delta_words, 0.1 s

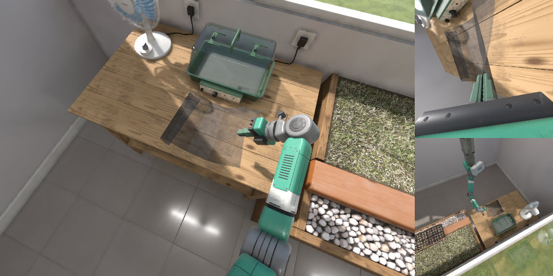R 133 612 259, -64 72 26, 67 69 -28, 2. Base. Camera 723, 0 93 36, 100 0 0

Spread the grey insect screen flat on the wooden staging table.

R right 19 down 36 near 7 tipleft 1 open 4 B500500500
